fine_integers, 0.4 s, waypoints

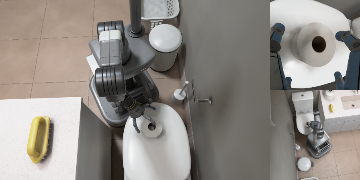R 340 0 132, 59 31 -75, 47 -88 0, 126, tips 0 -73 122, 55 0 123, 0 70 123, -82 0 117. Camera 494 -111 1096, -32 13 -94, 45 89 -3
34042,-35,13190,-27036,-6741,-10275,12610,0,-7298,12243,5522,0,12327,0,6981,12342,-8212,0,11674

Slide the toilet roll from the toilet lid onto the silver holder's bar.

34555,167,12588,-27016,-6825,-10430,12574,0,-7512,12172,5553,0,12347,0,7446,12257,-8855,0,11379
